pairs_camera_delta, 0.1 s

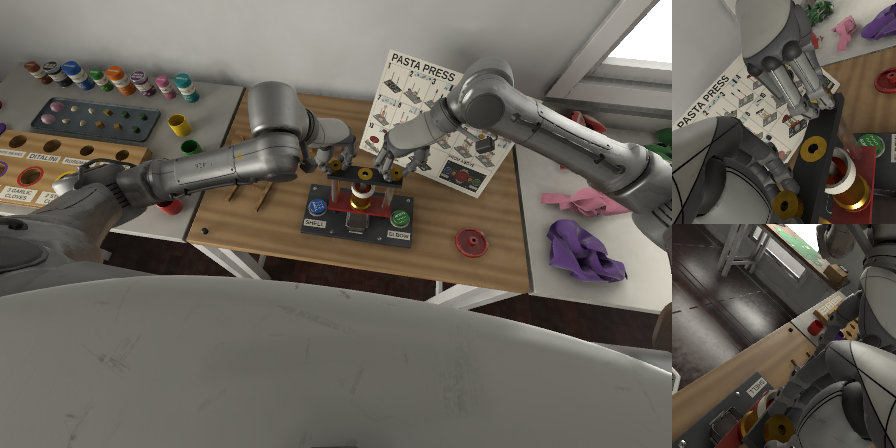R 140 -117 634, 1 41 91, -100 8 -3, 19, tips 16 35 133, 26 69 135, 6 70 134, -11 43 69. L -1 -134 644, -2 40 92, -82 52 -24, 19, tips 16 -34 133, 26 -68 135, 6 -70 135, -11 -43 69. Base. Head 9 66. Camera 1581, 0 -41 -91

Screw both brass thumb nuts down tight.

R: position x=-1 y=+1 z=-1 rotation rx=+0.5 ry=+11.4 rz=+25.5 grip=-15 thumb thumb_x=+3 thumb_y=+29 thumb_z=-12 index index_x=-3 index_y=-17 index_z=-6 middle middle_x=+0 middle_y=-14 middle_z=-6 ring ring_x=+0 ring_y=+0 ring_z=-3 | L: position x=+0 y=-2 z=-2 rotation rx=-0.6 ry=+12.1 rz=+25.3 grip=-16 thumb thumb_x=+3 thumb_y=-34 thumb_z=-15 index index_x=-3 index_y=+19 index_z=-7 middle middle_x=-1 middle_y=+19 middle_z=-8 ring ring_x=+0 ring_y=+0 ring_z=-3 | base forward=+0 left=+0 turn_left=+0.0
